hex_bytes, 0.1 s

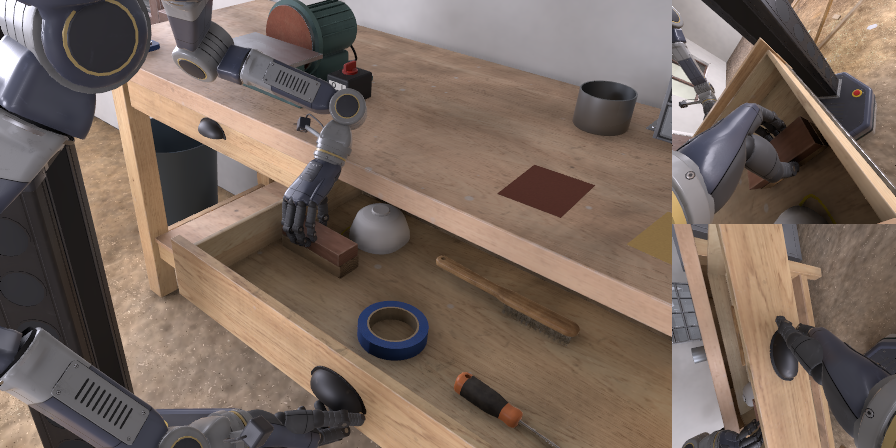R -16 656 614, 38 -11 92, 65 74 -18, 0, tips 64 96 80, 23 81 105, 4 84 111, -13 79 106, -32 68 91. L -48 672 995, 9 99 -11, 73 1 68, 45, tips 14 -13 125, 20 -73 126, 4 -73 126, -13 -72 122, -28 -68 109. Camera 716, 0 55 84, 100 -1 0

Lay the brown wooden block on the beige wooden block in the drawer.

800800800800800800FFF80080080080080080080080080080080080080080080080080080080080080082C7F98158018007E48027FF7E58017FF7E48028007ED800
